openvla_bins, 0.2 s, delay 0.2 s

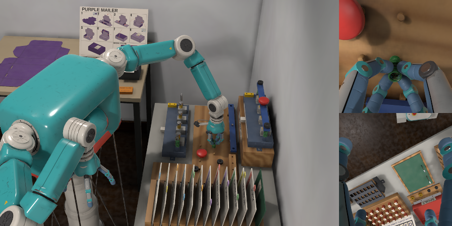R -245 219 1309, -1 78 62, 98 -12 16, 126, tips 0 -73 123, 72 0 123, 0 72 123, -72 0 123. L 209 131 2013, 0 79 62, -74 -42 52, 12, tips 0 12 123, 13 0 122, 0 -13 123, -12 0 123. Base. Camera 1388, 1 -78 -62

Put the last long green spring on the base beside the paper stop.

128 128 128 128 128 128 255 128 128 128 128 128 128 128 128 128 128 128 128 128 124 125 128 128 128 0 128 128 128 128 128 128 128 128 128 128 128 128 128 128 128
